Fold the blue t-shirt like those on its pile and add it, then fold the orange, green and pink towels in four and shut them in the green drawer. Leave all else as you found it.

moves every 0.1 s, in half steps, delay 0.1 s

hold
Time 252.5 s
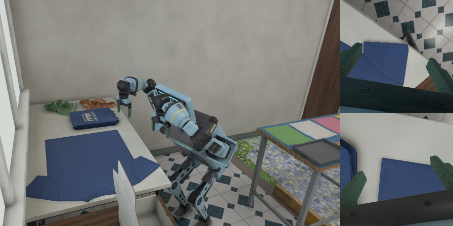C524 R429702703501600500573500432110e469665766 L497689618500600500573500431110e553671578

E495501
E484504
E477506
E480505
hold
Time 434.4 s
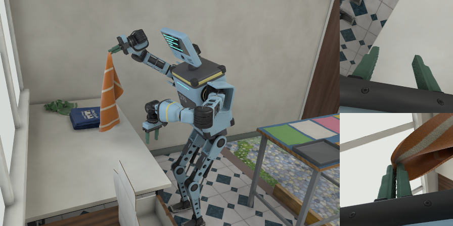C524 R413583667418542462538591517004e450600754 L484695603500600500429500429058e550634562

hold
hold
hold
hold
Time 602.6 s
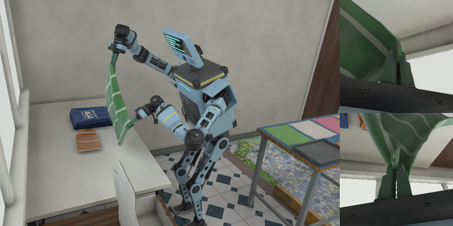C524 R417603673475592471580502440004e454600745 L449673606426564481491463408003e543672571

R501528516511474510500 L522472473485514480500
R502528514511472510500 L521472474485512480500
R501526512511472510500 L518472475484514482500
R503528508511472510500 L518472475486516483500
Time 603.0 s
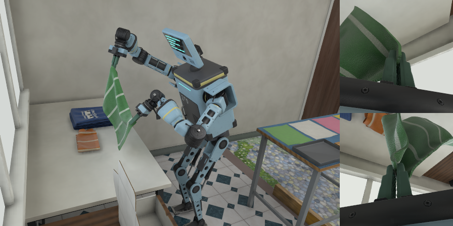C524 R417609676474593473590513458004e452604750 L453666601434572481476455414003e543663567

R506530507511472510500 L517470477489518482500
R507532508511472510500e493514519 L517470477490520480500
R506532507512472508500e496510518 L516468479490522480500
R506532507512472508500 L518466480490522480500
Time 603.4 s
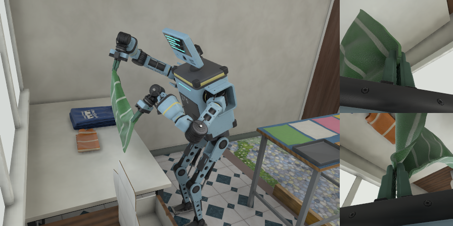C524 R418616678473593475595522479004e451607753 L457660596442579483458453422003e543656564

R506534505510472507500 L518468480490522480500
R504534506510472507500 L516464481491522482500
R504536506512470508500 L515464483491522482500e499452493
R505536504512470508500 L515464483490520480500e504440491
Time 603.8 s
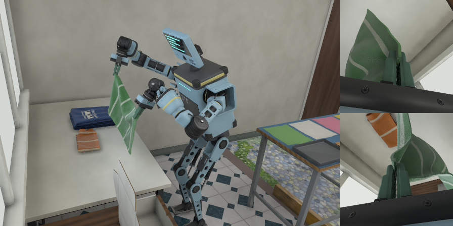C524 R419623679473594477596528501004e450611756 L461652592451586486440455434003e543648563

R505538504512472508500 L517462483490520480500e503438495
R505536504509472509500 L516460485489522482500e503440497
R505540504510472507500 L514464484491522481500e503444499
R505538504510472507500 L511462485491522481500e498444504
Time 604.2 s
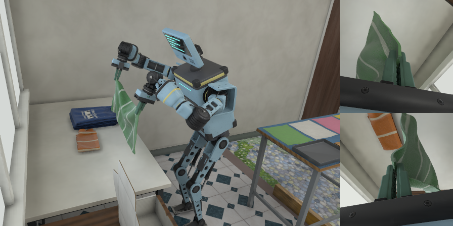C524 R420632680473594479592532523004e449615759 L464644588461591486424460449003e543636561

R504534502510478507500 L510468489492518485500e497456505
R502522501506484505500 L508476493493512490500e497466505
R502510501 L506488496496506494500
R500504500502496501500 L503496499499502497500
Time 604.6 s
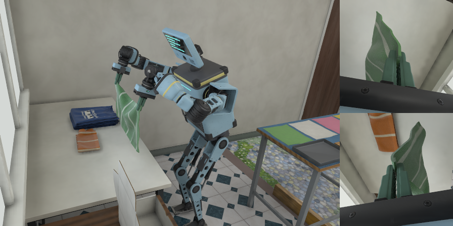C524 R421638680472594480586534538004e448618761 L466638586469594485415465459003e543626562

R500500500
hold
hold
hold
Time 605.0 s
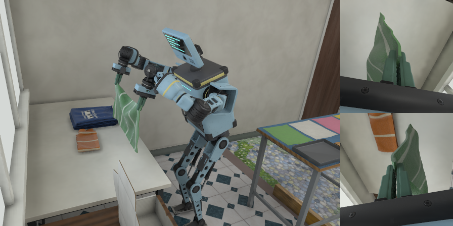C524 R421638680472594480586534539004e448618761 L466638586469594485415466460003e543625562

hold
hold
hold
hold
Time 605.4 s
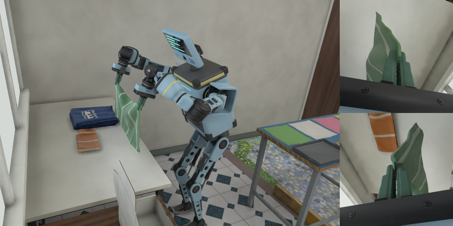C524 R421638680472594480586534539004e448618761 L466638586469594485415466460003e543625562

hold
hold
hold
hold
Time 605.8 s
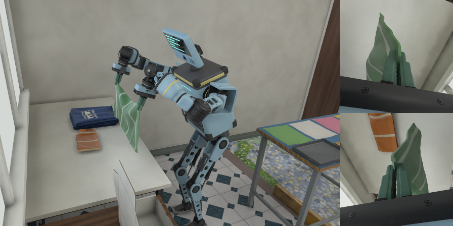C524 R421638680472594480586534539004e448618761 L466638586469594485415466460003e543625562

hold
R509504509 L510506507e511490496
R522512519501500498500 L524512515502500496500e521482492
R536518532504500495500 L539516525503500495500e529478489
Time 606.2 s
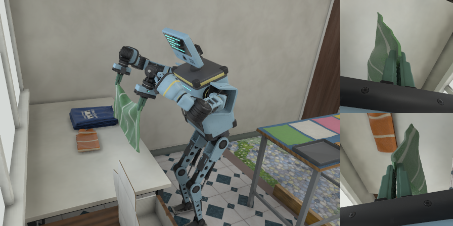C524 R422639681472594480586534539004e448618762 L468639587469594485415466460003e544625562

R546524539505500494500 L547522531503502493500e535480487
R549526542505500494500 L552526531503502493500e534482489
R549526542506500492500 L554526532504500491500e532492488
R547530542508498493500 L553528533506500492500
